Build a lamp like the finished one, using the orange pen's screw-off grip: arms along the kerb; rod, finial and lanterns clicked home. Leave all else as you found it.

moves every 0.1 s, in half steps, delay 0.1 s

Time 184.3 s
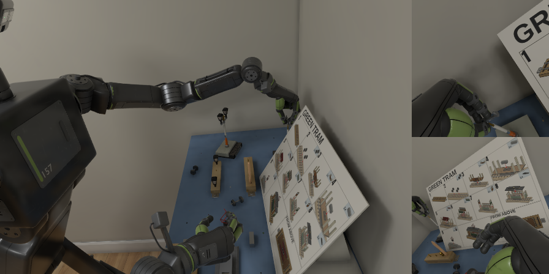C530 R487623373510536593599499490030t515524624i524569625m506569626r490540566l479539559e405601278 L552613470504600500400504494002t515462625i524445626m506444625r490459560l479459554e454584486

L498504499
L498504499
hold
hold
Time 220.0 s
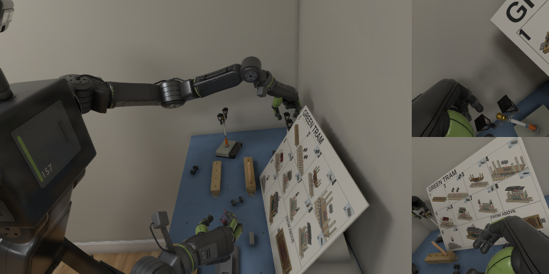C530 R487623373510536593599499490030t515524624i524569625m506569626r490540566l479539559e405601278 L554612476509598518401508507023t515479624i515427626m506455571r490459562l479462557e453583488

L498496499m500500501
L498492499r499500502l500499501
L498484499
L498474499r500501501l500499501
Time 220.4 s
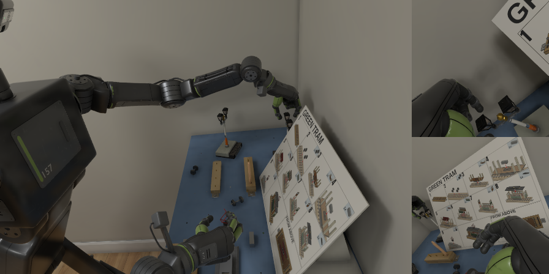C530 R487623373510536593599499490030t515524624i524569625m506569626r490540566l479539559e405601278 L554611476509598518401508507022t515479625i515427626m506456574r490459564l479461559e453582488

L501466498497500501500r500501501
L510466498493500505500
L522472500487500509500
L527480500485500508500r500500501
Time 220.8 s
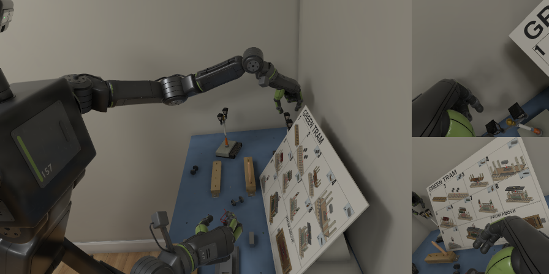C530 R487623373510536593599499490030t515524624i524569625m506569626r490540566l479539559e405601278 L556605476506599514400505506022t515479625i515427626m506456574r490460565l479461560e456579486

L521488497487500507500
L511492496
L503494499497500501500
L497496501
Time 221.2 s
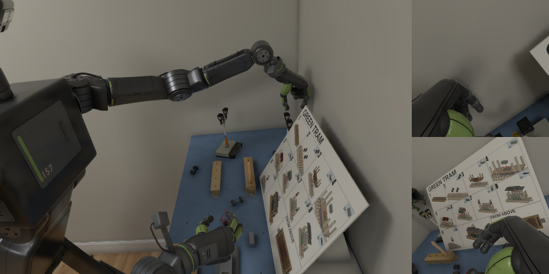C530 R488624373510535593599499490030t515524624i524569625m506569626r490540566l479539559e405601278 L560603475501600506400501506022t515479625i515427626m506456574r490460566l479461560e461572479

hold
hold
hold
L496504500
L493510501
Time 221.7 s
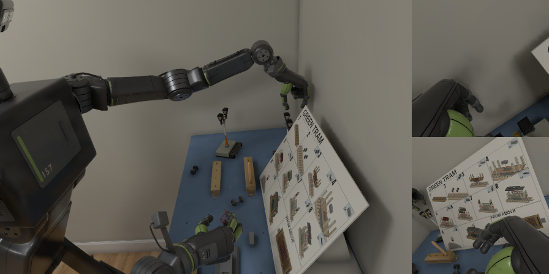C530 R487623373510536593599499490030t515524624i524569625m506569626r490540566l479539559e405601278 L560603476501600506400501506022t515479625i515427626m506456574r490460566l479461560e461572479

L495508502
L497506501
L498506499
L497508501
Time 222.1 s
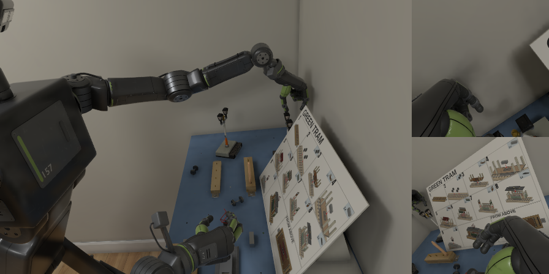C530 R487623373510536593599499490030t515524624i524569625m506569626r490540566l479539559e405601278 L560606476501600506400501506022t515479625i515427626m506456574r490460566l479461560e461573479

L498510504
L497514505
L498520504
L499526502t502499500
